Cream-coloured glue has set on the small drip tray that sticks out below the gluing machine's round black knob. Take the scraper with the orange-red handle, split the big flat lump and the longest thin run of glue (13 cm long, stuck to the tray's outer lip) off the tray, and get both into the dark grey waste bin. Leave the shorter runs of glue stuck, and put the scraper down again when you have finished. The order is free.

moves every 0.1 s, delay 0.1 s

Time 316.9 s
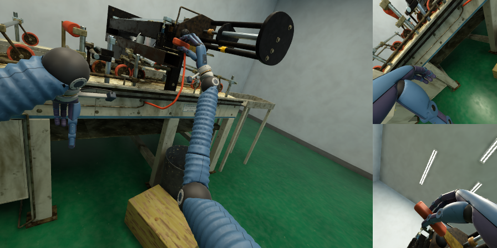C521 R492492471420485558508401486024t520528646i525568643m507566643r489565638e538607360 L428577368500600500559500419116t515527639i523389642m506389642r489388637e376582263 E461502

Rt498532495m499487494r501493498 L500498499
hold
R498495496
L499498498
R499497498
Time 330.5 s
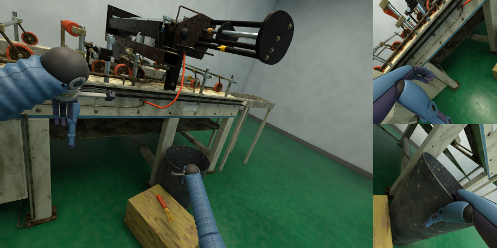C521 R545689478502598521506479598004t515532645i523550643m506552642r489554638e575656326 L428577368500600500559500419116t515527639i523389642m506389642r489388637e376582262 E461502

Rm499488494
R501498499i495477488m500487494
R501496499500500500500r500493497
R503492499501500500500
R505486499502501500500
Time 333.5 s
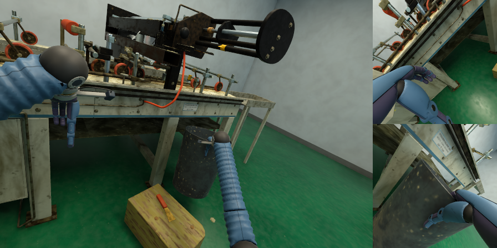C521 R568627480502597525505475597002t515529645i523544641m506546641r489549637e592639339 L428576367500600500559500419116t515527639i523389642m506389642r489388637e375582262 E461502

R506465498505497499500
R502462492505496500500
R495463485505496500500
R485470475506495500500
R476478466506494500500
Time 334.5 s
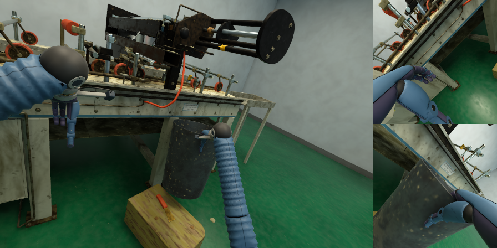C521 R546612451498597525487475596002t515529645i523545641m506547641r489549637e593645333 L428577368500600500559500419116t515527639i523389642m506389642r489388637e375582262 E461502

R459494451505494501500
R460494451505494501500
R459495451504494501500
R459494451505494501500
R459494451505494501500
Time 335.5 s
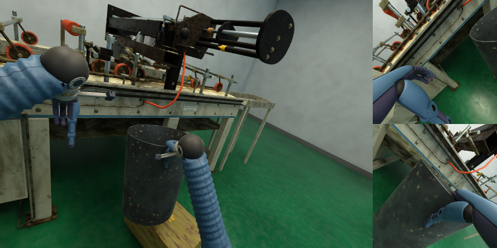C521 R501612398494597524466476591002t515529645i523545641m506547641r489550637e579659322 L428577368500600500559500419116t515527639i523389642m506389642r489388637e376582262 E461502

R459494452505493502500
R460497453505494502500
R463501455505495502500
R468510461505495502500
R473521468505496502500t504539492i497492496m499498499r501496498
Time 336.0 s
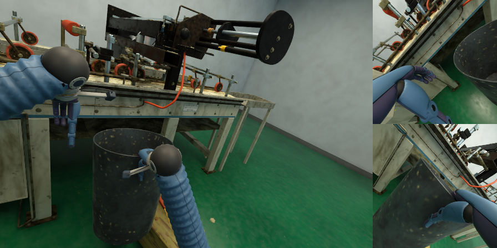C521 R483615377492597523457476587002t515529645i523545641m506547641r489550637e568665316 L428577368500600500559500419116t515527639i523389642m506389642r489388637e376582262 E461502

R479533475506498503500
R484542480507499504500
R487548485508500504500
R489550487508500503500e525519454
R489548486508500504500m500499500e524515456
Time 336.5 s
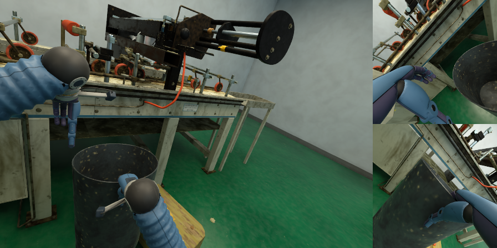C521 R474643367490596526456472585002t515529645i522545641m505547641r490550637e575676296 L428576368500600500559500419116t515527639i523389642m506389642r489388637e376582263 E461502

R489545485508500504500e522513457
R489541484509500504500e519510459
R489538483509500505500e517509460
R488536482509499505500e514508462
R489534483509500505500e512507465
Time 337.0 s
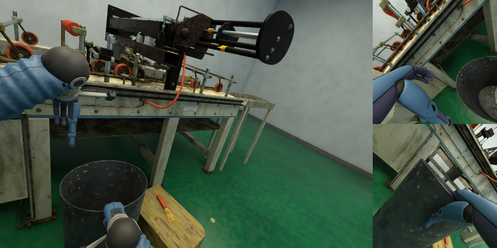C521 R468665360487595530456468584002t515529645i522545641m505547642r490550637e582682277 L428577368500600500559500419116t515527639i523389642m506389642r489388637e376582263 E461502

R490530484509500505500e510504468
R492525486509500504500
R494519488508500504500
R496516489508500504500t503539493i499492497r500496498
R498512491
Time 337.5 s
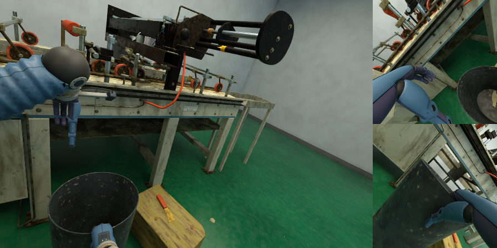C521 R463683353485593534457463582002t515530645i523545642m505547642r490550637e585684265 L428577368500600500559500419116t515527639i523389642m506389642r489388637e376582263 E461502

R499509492
R499505494507500505500i498494497
R499503495
R499501496
R500499498506500503500t504540492i499492497
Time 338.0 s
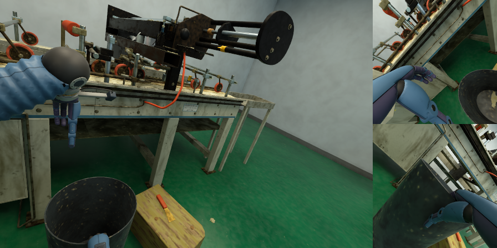C521 R463687350483592536457461581002t514530645i522545642m505547642r489550637e587685259 L428577368500600500559500419116t515527639i523389642m506389642r489388637e376582263 E461502

R500497499
hold
Rt504539492i498494497
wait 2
R501496500
R500497500
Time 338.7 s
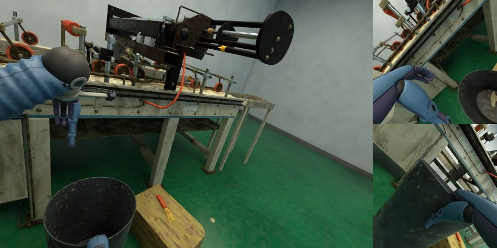C521 R463688350483592536457460581002t514530645i523545642m505548642r489550637e587685259 L428577368500600500559500419116t515527639i523389642m506389642r489388637e376582263 E461502

R500499499
R500499499
R501499500
R500499500
R500499500
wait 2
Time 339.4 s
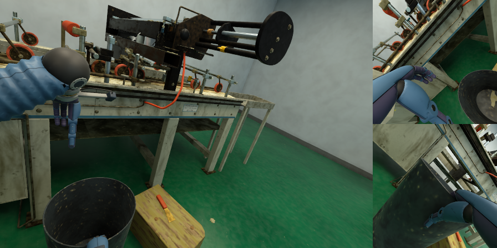C521 R462689350484592537457460581001t514531645i523546642m505548642r489550637e587685259 L428577368500600500559500419116t515527639i523389642m506389642r489388637e376582263 E461502

R500495499506500501500
hold
R500495500505500502500i498492497r500496498
hold
R500494499506500501500
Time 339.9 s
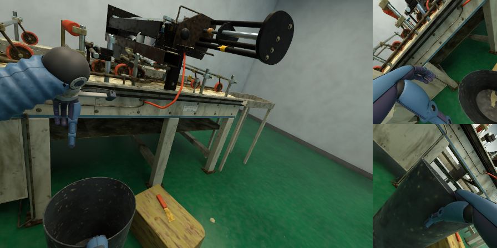C521 R463688350485592537456460581002t515530645i523546642m505548642r489550637e587685259 L428577368500600500559500419116t515527639i523389642m506389642r489388637e376582263 E461502

hold
hold
hold
R500494499506500501500
hold
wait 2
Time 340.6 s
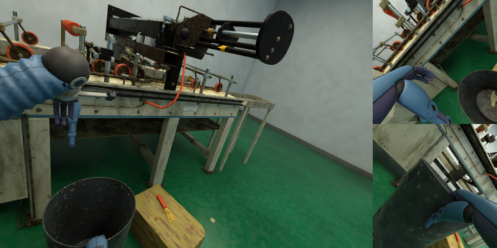C521 R463688350485591538456460580002t515530645i523546642m505548642r489550637e587685258 L428577368500600500559500419116t515527639i523389642m506389642r489388637e376582263 E461502

hold
R500500500499500501500t502522497i499496498r500498499
R500502501498500503500t500502500i500499500m500499500r500499500
R501503502501501504500t500499500i500500499m500501500r500501500
Rt500499500i500500499
Rt501500500i500501500r500501500
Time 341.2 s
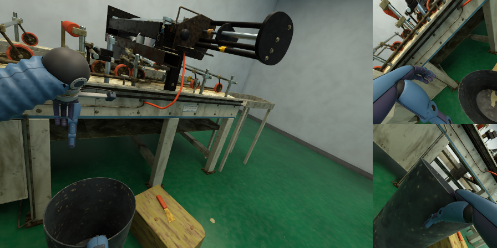C521 R462689351483592535458461582006t515527645i524547642m505549642r489552637e586685258 L428577368500600500559500419116t515527639i523389642m506389642r489388637e376583263 E461502

Ri500501500m500502500r500501500
Rt500497500i500505500m500505500r500505500
Rt499492500i500512500m500510500r500507499
Rt499487500i501518500m500512500r501509499
Rt500486499i498521499m500512500r501511500
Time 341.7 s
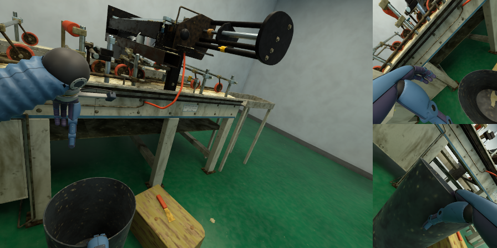C521 R462689351483592536458460582027t515518645i524560642m505560642r489560636e587685258 L428577368500600500559500419116t515527639i523389642m506389642r489388637e376582263 E461502

Rt500489499i498520499m500511500r501514500
Rt500491499m501511500r501516500
Rt500491499i500505501m501511500r500518499
Rt500492499i501501501m500509500r500518499
Rt500496499
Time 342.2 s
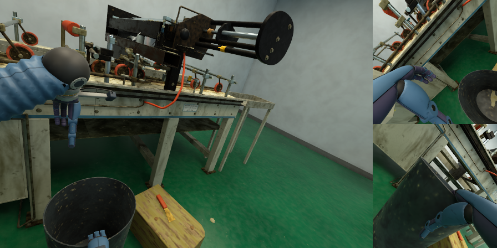C521 R462690351482592536458460582062t515502643i522580642m506578642r490587636e587685257 L428577368500600500559500419116t515527639i523389642m506389642r489388637e376582263 E461502

Rt500499500r499497501
Rt500501500r499491502
Rt500502501r499492502
Rr500496501
R499497499t500501500
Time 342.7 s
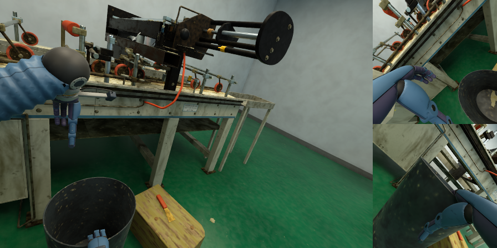C521 R462690351482592536458460582063t515502643i523580642m506580642r489582638e587685258 L428577368500600500559500419116t515527639i523389642m506389642r489388637e376582263 E461502

R500495499i500500501
R500493500
R500489500
R500483499
R500477499499500500500i500500499
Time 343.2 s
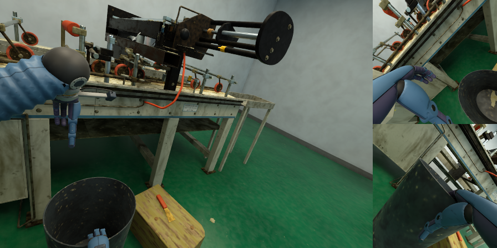C521 R462686351482592536458460582062t515503643i523580643m506580642r489581638e586685258 L428577368500600500559500419116t515527639i523389642m506389642r489388637e376582263 E461502

R500470499498500499500e492499515
R500463498497500498500e488499520
R501456498497500498500e483499521
R501453498496500498500e479500522
R502452498496500498500e476498524
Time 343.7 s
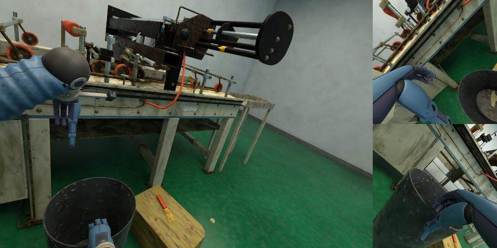C521 R463669350484593532458464583062t515503643i523580642m506580642r489581638e579685268 L428577368500600500559500419116t515527639i523389642m506389642r489388637e376582263 E461502

R502451499497500498500e474497525
R503452501e474496526
R503456501499500499500e476495525
R503463501
R502470501
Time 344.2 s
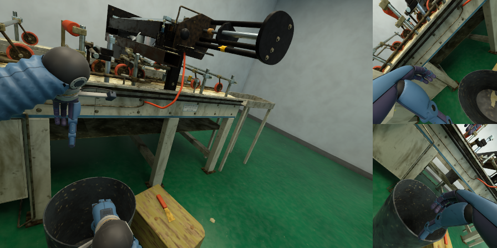C521 R465643350486595528457469585062t515503643i523580642m506580642r489581638e567682280 L428577368500600500559500419116t515527639i523389642m506389642r489388637e376582263 E461502

R502480501
R502488501
R501494500
hold
hold
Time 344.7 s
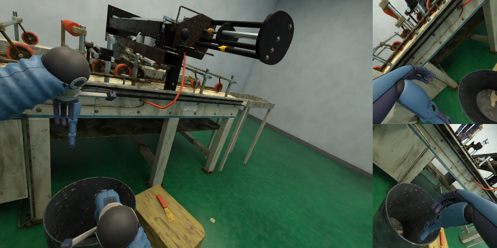C521 R465638350486595528457469585062t515503643i523580642m506580642r489581638e564681283 L428577368500600500559500419116t515527639i523389642m506389642r489388637e376582263 E461502

hold
hold
hold
hold
hold
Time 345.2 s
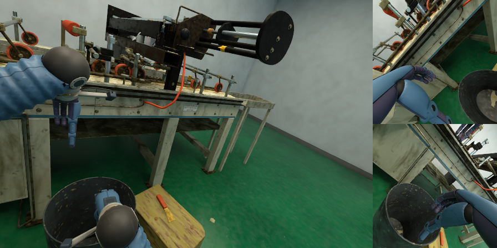C521 R465638350486595528457469585062t515503643i523580642m506580642r489581638e564681283 L428577368500600500559500419116t515527639i523389642m506389642r489388637e376582263 E461502

hold
hold
hold
hold
hold
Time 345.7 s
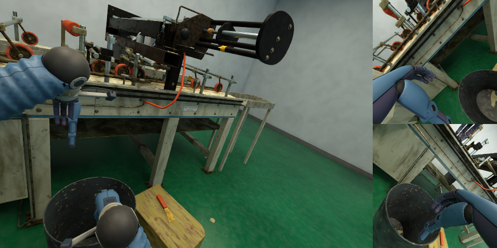C521 R465638350486595528457469585062t515503643i523580642m506580642r489581638e564681283 L428577368500600500559500419116t515527639i523389642m506389642r489388637e376582263 E461502

done
